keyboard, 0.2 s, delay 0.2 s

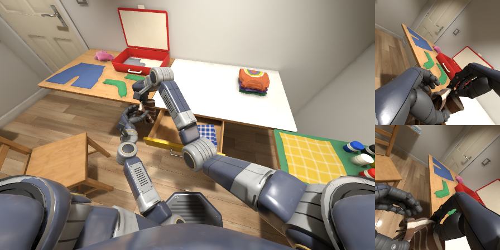R -228 444 471, -17 98 11, -81 -21 54, 0, tips 14 37 124, 22 50 126, 8 53 126, -13 47 122, -27 49 109. L -234 460 416, 44 18 88, 90 0 -44, 57, tips 15 -11 124, 21 -83 125, 4 -83 125, -13 -83 122, -28 -85 109. Base. Head 0 54. Camera 1351, 0 81 58, 100 0 0

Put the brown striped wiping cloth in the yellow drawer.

L> d1 w3
